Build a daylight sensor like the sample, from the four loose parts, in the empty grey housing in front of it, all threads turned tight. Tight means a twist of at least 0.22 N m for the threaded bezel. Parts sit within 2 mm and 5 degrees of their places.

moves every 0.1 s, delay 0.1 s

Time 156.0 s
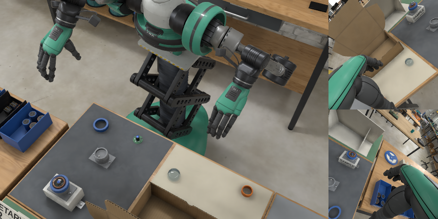C552 R421700449500600500436500423096t515488623i521606624m504606625r487607622l472604602e406694537 L541724415500600500564500577096t515512623i521394624m504394625r487393622l472396602e602733476

hold
Lm500502500
Li498500500m500519499r500511501l500502501
Li496500500m500544485r500542494l502524507
Li495500500m501556462r502564467l506554496
Li496500500m502543456r503553448l507562468
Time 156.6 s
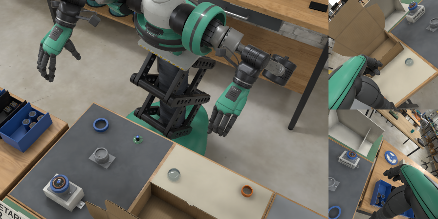C552 R421700449500600500436500423096t515488623i521606624m504606625r487607622l472604602e406694537 L541724415500600500564500577081t515512623i518394624m504437611r488435615l474421609e602733476

Lm502519467r502525453l504540454
Lr501504475l502513464
Lm501501493
Lm500500496r500500498
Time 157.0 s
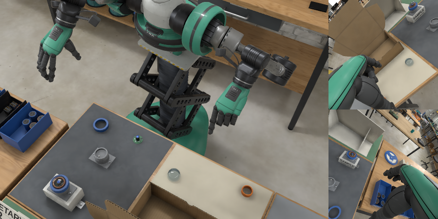C552 R421700449500600500436500423096t515488623i521606624m504606625r487607622l472604602e406694537 L541724415500600500564500577072t515512623i515395624m506456578r490460569l478461564e602733476

Lr500500498l501500498 B501496500
B505486500
Ll500500498 B511473500
Ll500500498 B516460501
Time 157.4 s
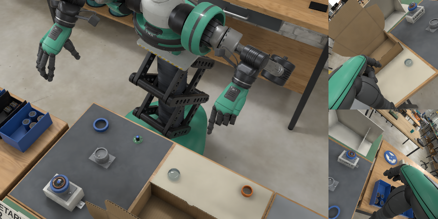C552 R418700451499600500436500423096t515488623i521606624m504606625r487607622l472604602e401694538 L538725416499600500564501577072t515512623i515395624m506456575r490460566l479461562e597733478

B520450501
B522443501
Ll500500499 B523440500
B523441501
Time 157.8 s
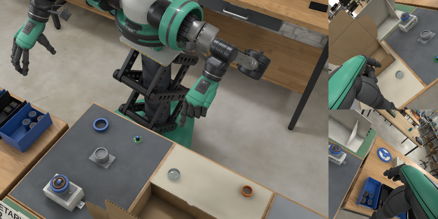C552 R396701457500600500436500423096t515488623i521606624m504606625r487607622l472604602e385694543 L517724423500600500564500577072t515512623i515395624m506456575r490460566l479461560e581733483

B521447501
B518455500
B513466500
B508479500
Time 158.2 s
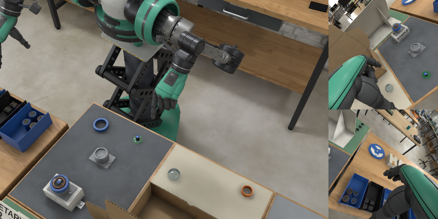C552 R375701464500600500436500423096t515488623i521606624m504606625r487607622l472604602e363694550 L495724430500600499564500577072t515512623i515395624m506456575r490460566l478461560e559733491

hold
hold
hold
hold
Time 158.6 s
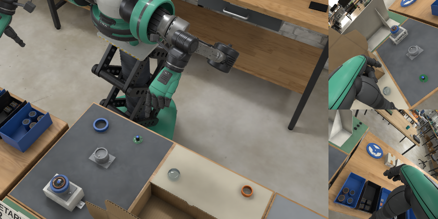C552 R373700465500600500436500423096t515488623i521606624m504606625r487607622l472604602e357694552 L493724431500600500564501577072t515512623i515395624m506456575r490460566l478461560e553733492

L497499501
hold
hold
R502499500
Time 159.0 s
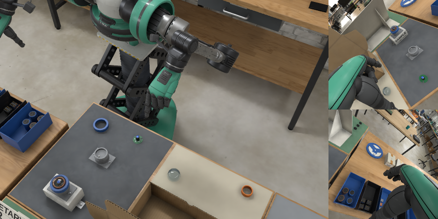C552 R372701465500600500436500423096t515488623i521606624m504606625r487607622l472604602e357694552 L492724431500600500564500577072t515512623i515395624m506456575r490460566l478461560e553733492

hold
hold
L493513502500489500500t500498501i500507502
L486527504500476500500t500493502i500513502
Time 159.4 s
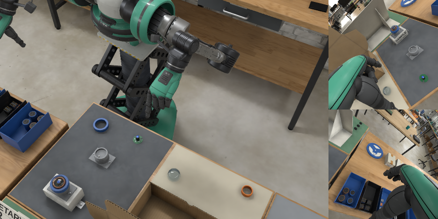C552 R373700465500600500436500423096t515488623i521606624m504606625r487607622l472604602e357694552 L493724431500600500563501577072t515512623i515395624m506456575r490460566l478461560e553733492

L481537505500462499500t500488501i500516501
L480538505500454499500t500487501i500512500
L479537505499450500500t500490500i499510500
L480535504499448500500i499512500
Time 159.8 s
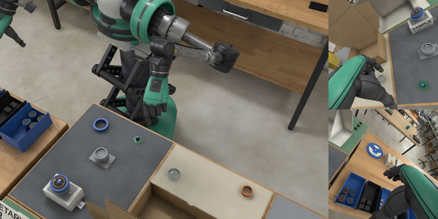C552 R373700465500600500436500423096t515488623i521606624m504606625r487607622l472604602e357694552 L486739433500600500515500599051t515501625i515412625m506456575r490460566l478461560e554734494

L480535504499448500500i500511500
L480536504500448500500t500498498i500511500
L479539504500449500500t500492499i500506500
L480541504500451500500t500490500i500506500
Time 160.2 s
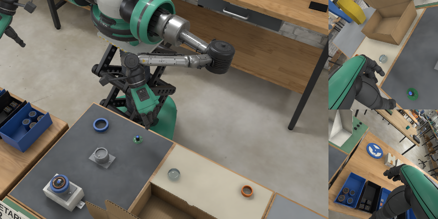C552 R373700465500600500436500423096t515488623i521606624m504606625r487607622l472604602e357694552 L478755435500600500446499584039t515495625i515425626m506456575r490460566l478461560e547723482

Re501500500 L484539503499462500500t500489500e461466471
L489534502499476500500t500489500e470474482
L495519500499488500500t500493500
L499507501t500494499i501510498m500500499r500500499l501500499
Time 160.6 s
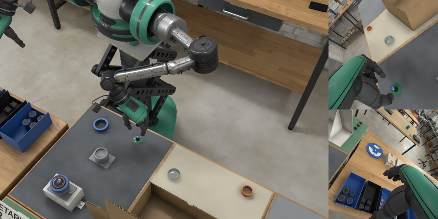C552 R372701465500600500436500423096t515488623i521606624m504606625r487607622l472604602e357694552 L472770436501600500414501550024t515482624i515429626m506456575r490460566l478461560e532709470

Lt500499500i500501500r500499500l501500500
Lt500498500i500502500
Lt501488498i501508498m500500498r500499499l500499499
Lt500497500i500498500m500500501r500500501l500499500
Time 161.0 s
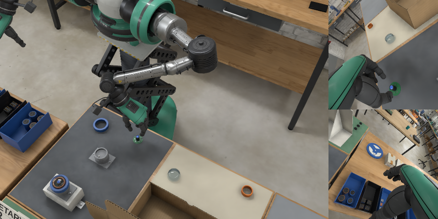C552 R373700465500600500436500423096t515488623i521606624m504606625r487607622l472604602e357694552 L472771437500600500413500549016t515477624i516434625m506456573r490459566l479461559e531708469

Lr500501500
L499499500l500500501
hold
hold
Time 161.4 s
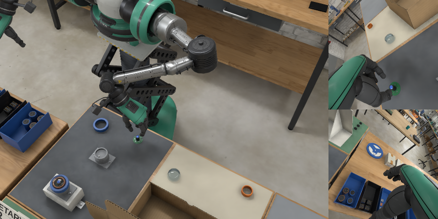C552 R372700465500600500436500423096t515488623i521606624m504606625r487607622l472604602e357694552 L471770437500600500413500549017t515476624i516431625m506456575r490460566l479460560e530708469

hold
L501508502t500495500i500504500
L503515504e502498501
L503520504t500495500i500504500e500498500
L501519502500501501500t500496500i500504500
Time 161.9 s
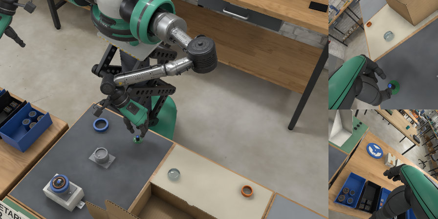C552 R372700465500600500436500423096t515488623i521606624m504606625r487607622l472604602e357694552 L472774437500600500413500549012t515472624i516434625m506456575r490460566l479460560e530708469

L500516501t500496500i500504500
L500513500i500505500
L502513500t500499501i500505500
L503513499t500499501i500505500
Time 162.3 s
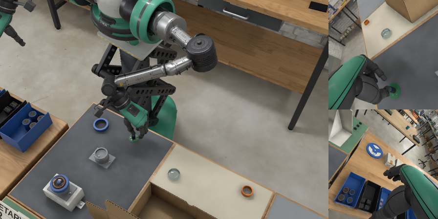C552 R372700466500600500436500423096t515488623i521606624m504606625r487607622l472604602e357694552 L471777438498600499413499550003t515466623i516439626m506456575r490460566l479460560e530708469

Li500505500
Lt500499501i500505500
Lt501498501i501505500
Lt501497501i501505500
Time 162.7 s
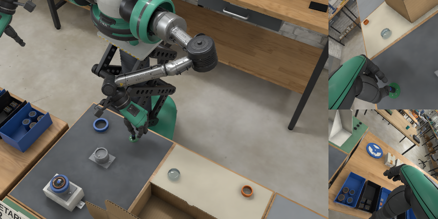C552 R372700466500600500436500423096t515488623i521606624m504606625r487607622l472604602e357694552 L471777438498600499413498550000t515465624i516445626m506456575r490460566l479460560e530708469

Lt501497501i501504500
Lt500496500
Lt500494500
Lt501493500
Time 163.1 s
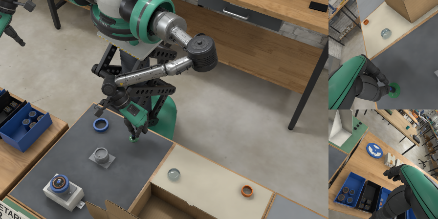C552 R372700466500600500436500423096t515488623i521606624m504606625r487607622l472604602e357694552 L471777438497600499413498550000t515464625i517449626m506456575r490460566l479460560e530708469

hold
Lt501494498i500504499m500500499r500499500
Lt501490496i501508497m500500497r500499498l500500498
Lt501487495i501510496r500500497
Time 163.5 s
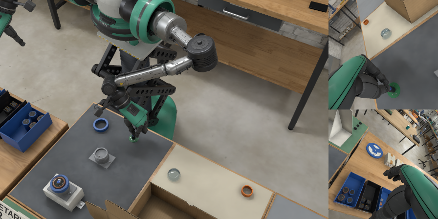C552 R372700466500600500436500423096t515488623i521606624m504606625r487607622l472604602e357694552 L471777438497600499413498550000t514463626i517450625m506456574r490460566l479460560e530708469

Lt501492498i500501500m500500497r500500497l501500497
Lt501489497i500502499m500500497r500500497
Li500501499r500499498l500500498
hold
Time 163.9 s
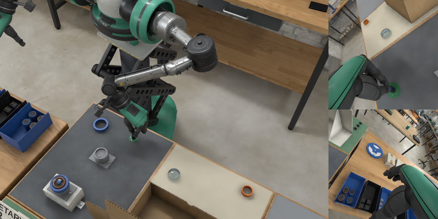C552 R372700466500600500436500423096t515488623i521606624m504606625r487607622l472604602e357694552 L471777438497600499413498550000t514464625i517453624m506456569r490459562l478460556e531708469

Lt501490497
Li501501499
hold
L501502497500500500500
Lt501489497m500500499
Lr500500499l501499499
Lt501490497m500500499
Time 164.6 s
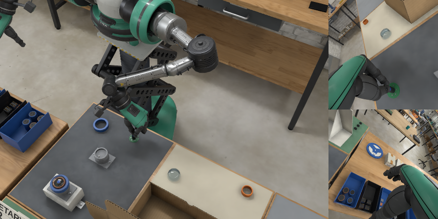C552 R373700465500600500436500423096t515488623i521606624m504606625r487607622l472604602e357694552 L471777437496600499413497550000t514463625i518453624m506456569r490459561l478460556e531708469

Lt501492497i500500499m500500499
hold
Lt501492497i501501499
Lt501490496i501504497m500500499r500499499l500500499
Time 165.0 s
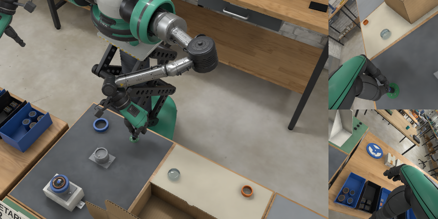C552 R372700465500600500436500423096t515488623i521606624m504606625r487607622l472604602e357694552 L471777437497600499413498550000t514462624i518453624m506456568r490459561l479460555e531708469

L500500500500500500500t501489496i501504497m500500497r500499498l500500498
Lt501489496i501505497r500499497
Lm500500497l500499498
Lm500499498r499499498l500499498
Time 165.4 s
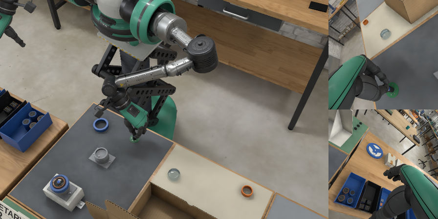C552 R372700465500600500436500423096t515488623i521606624m504606625r487607622l472604602e357694552 L471777437497600499413498550000t514460623i519450624m506456565r490458558l479459553e531708469

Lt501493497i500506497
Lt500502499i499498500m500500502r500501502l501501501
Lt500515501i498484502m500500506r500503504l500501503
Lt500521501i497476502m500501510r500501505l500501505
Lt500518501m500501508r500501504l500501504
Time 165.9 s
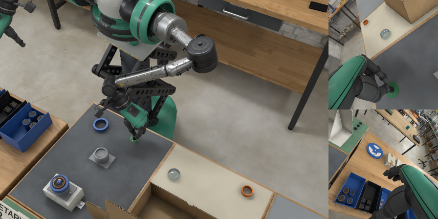C552 R372700465500600500436500423096t515488623i521606624m504606625r487607622l472604602e357694552 L471777437497600499413498550000t514463623i519447625m506456566r490459559l479460553e531708469

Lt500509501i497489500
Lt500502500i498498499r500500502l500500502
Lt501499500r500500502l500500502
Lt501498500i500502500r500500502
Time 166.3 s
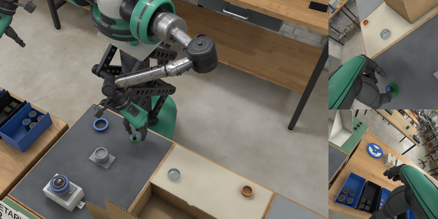C552 R372700465500600500436500423096t515488623i521606624m504606625r487607622l472604602e357694552 L471777437497600499413498550022t514479624i515428625m506457574r490460564l478460558e531708469

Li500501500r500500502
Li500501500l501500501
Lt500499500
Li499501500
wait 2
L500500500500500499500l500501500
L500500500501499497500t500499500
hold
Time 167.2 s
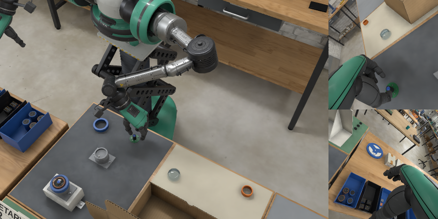C552 R372700465500600500436500423096t515488623i521606624m504606625r487607622l472604602e357694552 L471777437497600499413498550020t515477624i515429626m506457574r490460566l479461559e530707469

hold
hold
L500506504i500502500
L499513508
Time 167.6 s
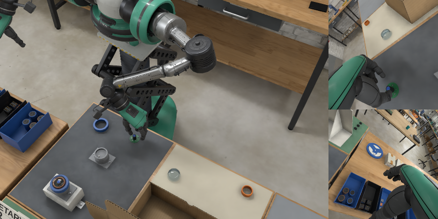C552 R372700465500600500436500423096t515488623i521606624m504606625r487607622l472604602e357694552 L471777437500600500413500549019t515477624i515429626m506457574r490460566l479461559e529707468

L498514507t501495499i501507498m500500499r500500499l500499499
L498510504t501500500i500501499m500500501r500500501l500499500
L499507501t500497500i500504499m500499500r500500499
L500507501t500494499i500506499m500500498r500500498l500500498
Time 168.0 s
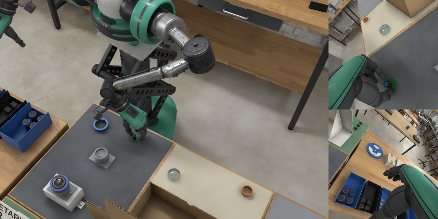C552 R372700465500600500436500423096t515488623i521606624m504606625r487607622l472604602e357694552 L471782439500600500413500549014t515474624i516434624m506457573r490460565l479461559e527707467

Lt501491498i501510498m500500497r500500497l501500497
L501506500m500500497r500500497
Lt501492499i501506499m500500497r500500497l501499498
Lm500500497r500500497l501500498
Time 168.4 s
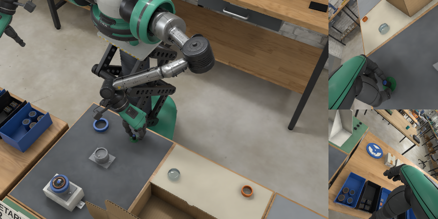C552 R372700466500600500436500423096t515488623i521606624m504606625r487607622l472604602e357694552 L470783440499600500413499549010t515472623i516438624m507456571r490460563l479460556e527707467

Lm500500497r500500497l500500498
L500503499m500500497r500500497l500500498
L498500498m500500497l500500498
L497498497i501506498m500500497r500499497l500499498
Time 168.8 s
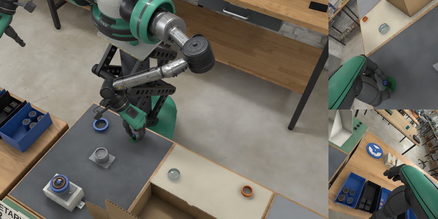C552 R372700466500600500436500423096t515488623i521606624m504606625r487607622l472604602e357694552 L470782440499600500413499549010t515472624i516438624m507456568r490460560l479460554e527707467

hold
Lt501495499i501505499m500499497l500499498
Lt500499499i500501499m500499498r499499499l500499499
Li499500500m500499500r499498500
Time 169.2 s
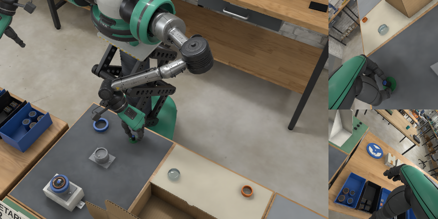C552 R372700465500600500436500423096t515488623i521606624m504606625r487607622l472604602e357694552 L469782439500600500413500549009t515471624i516438625m507456564r490459557l478459552e526706467

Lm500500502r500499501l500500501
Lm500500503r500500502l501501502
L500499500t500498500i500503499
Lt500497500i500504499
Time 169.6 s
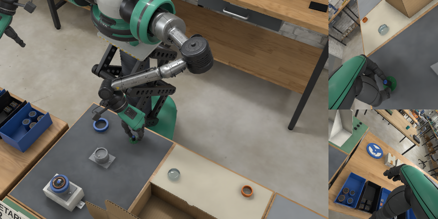C552 R372700465500600500436500423096t515488623i521606624m504606625r487607622l472604602e357694552 L469782439500600500413500549009t515470623i515437624m507456566r490458558l479459553e526706467

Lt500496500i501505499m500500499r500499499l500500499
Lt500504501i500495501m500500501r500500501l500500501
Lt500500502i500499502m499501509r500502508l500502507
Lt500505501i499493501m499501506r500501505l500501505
